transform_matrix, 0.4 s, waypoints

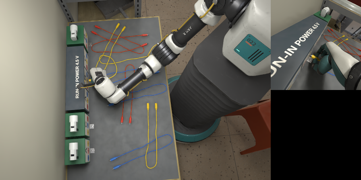R 455 -460 34, 25 -18 -95, -56 -83 1, 0, tips 19 36 106, 19 56 108, 6 45 62, -10 43 56, -22 42 51. Base. Camera 554 -40 1094, -20 -20 -96, -71 70 0
matrix: 0.789 -0.560 0.253 0.455 -0.530 -0.829 -0.180 -0.460 0.311 0.008 -0.950 0.034; gripper: 0.000; thumb: 0.019 0.036 0.106; index: 0.019 0.056 0.108; middle: 0.006 0.045 0.062; ring: -0.010 0.043 0.056; little: -0.022 0.042 0.051
base: 0.000 0.000 0.000

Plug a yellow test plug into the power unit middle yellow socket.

matrix: 0.792 -0.559 0.243 0.462 -0.532 -0.829 -0.171 -0.464 0.297 0.006 -0.955 0.035; thumb: 0.019 0.050 0.099; index: 0.022 0.042 0.098; ring: -0.010 0.044 0.055; little: -0.021 0.042 0.051
